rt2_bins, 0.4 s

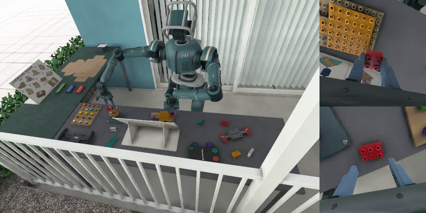R 435 -546 53, 0 0 -100, 3 -100 0, 62. L 371 48 90, 0 -1 -100, -42 91 0, 30. Base. Camera 1177 515 1129, -57 -41 -71, -46 88 -13

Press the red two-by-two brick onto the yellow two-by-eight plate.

0 128 128 128 128 128 128 110 119 103 114 129 129 120 255 128 128 128
